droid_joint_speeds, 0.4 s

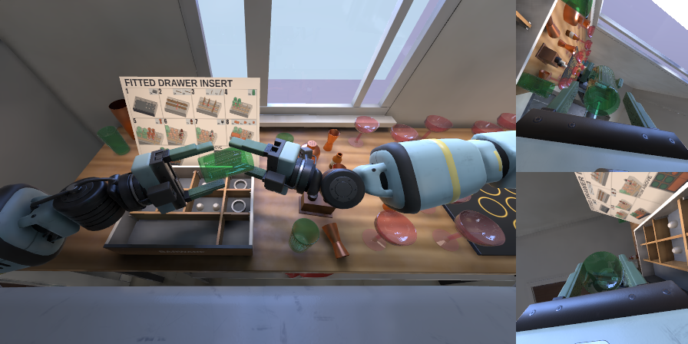R joints -59 141 65 128 131 30 41, 447 42 227, 38 92 1, 1 0 -100, 61. L joints 76 68 -66 138 -14 1 8, 413 89 228, 39 -92 0, 24 10 97, 82. Torso joints 396. Base. Head 0 52. Camera 193 0 493, 62 0 -79, 0 -100 0

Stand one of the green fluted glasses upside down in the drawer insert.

[0.00, 0.00, 0.00, 0.00, 0.00, 0.00, 0.00, 0.54, 0.06, -0.04, -0.06, -0.01, 0.00, -0.03, 0.00, 0.26, 0.000, 0.000, 0.000, 0.000, 0.00, 0.00]
